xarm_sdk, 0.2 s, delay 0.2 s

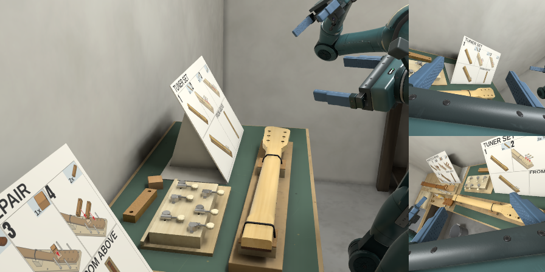R 366 -75 395, 56 66 -50, 51 -75 -43, 110. L 317 333 341, 84 -53 -7, -47 -80 38, 110. Base. Camera 394 1181 533, 19 -91 -35, -98 -21 -1
right.set_servo_cartesian([366.0, -74.5, 394.6, -139.1, -48.9, 1.0])
right.set_gripper_position(850)
left.set_servo_cartesian([316.9, 333.0, 340.9, 100.2, -67.0, 48.4])
left.set_gripper_position(850)
base.move(0.0, 0.0, 0.0)

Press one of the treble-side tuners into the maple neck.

right.set_servo_cartesian([366.4, -74.6, 394.5, -139.1, -48.9, 0.9])
left.set_servo_cartesian([317.2, 333.0, 340.8, 100.2, -67.0, 48.4])
base.move(3.6, -61.6, 0.7)
